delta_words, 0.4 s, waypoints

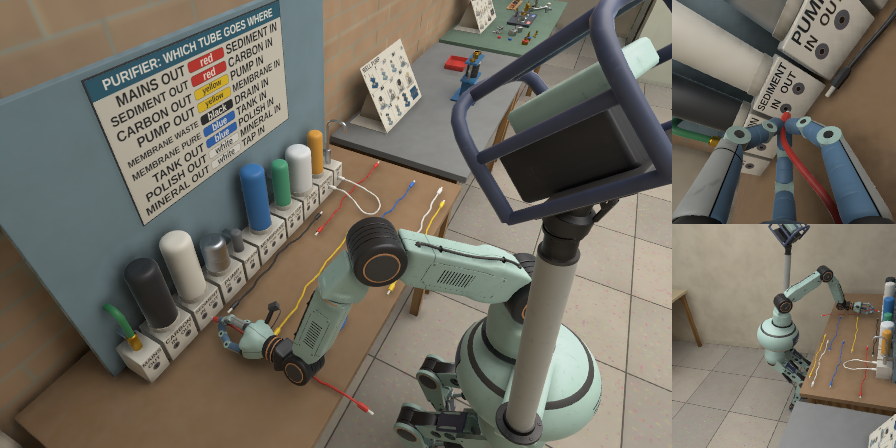R -282 911 605, -85 14 51, 12 99 -7, 1, tips 0 -9 148, 8 5 147, -5 4 146. Base. Camera 1766, 0 68 73, 100 0 0

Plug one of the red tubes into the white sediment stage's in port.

R left 6 away 4 tipaway 2 cw 1 tipleft 3 open 5t500526482i487484490m503496498 B500500500
